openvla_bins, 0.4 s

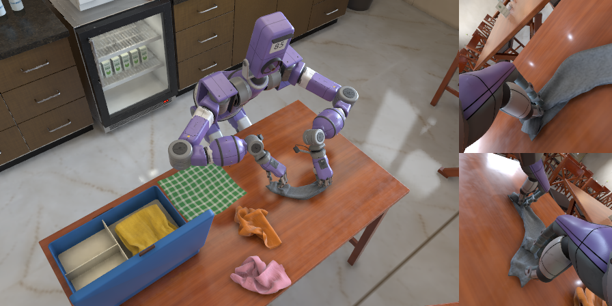R 197 114 1781, 0 65 76, 93 28 -24, 26, tips 15 26 124, 21 67 125, 4 67 125, -13 68 122. L 396 133 1815, 11 62 78, -36 -71 61, 0, tips 15 -38 126, 22 -51 126, 5 -51 126, -13 -47 122. Base. Camera 1486, 3 -64 -77

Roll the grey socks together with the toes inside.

128 132 133 128 128 128 53 128 130 128 128 126 127 128 127 127 128 126 128 128 128 128 128 128 128 1 128 139 131 129 118 131 127 119 130 128 120 129 128 128 128
